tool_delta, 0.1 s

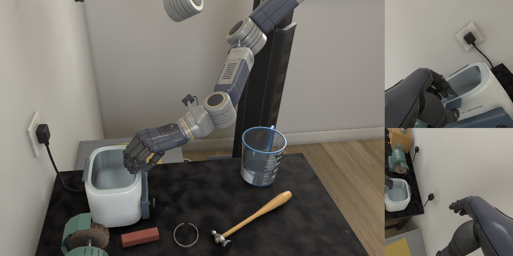R -236 216 907, 0 100 0, -60 0 -80, 96, tips 15 -12 123, 21 106 124, 4 106 125, -13 107 122, -28 104 102. L -119 546 620, -46 87 -17, 82 49 30, 30, tips 15 -23 125, 21 -68 125, 4 -69 125, -12 -68 122, -27 -70 109. Camera 670, 1 57 82, 100 -2 0

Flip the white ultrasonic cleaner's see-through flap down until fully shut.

R500501500 L500501500499500500501t501501499i500496500m499497500r500496500l500496500
